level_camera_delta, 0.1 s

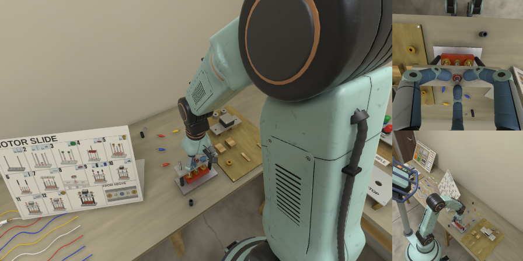R 0 571 368, 1 100 -1, -100 1 -9, 25, tips 0 -21 132, 18 9 132, -18 10 131. Base. Camera 696, 0 74 67, 100 0 0

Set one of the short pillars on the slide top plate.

R500499500500500500503t500499501i501501500m499501501 B500500500
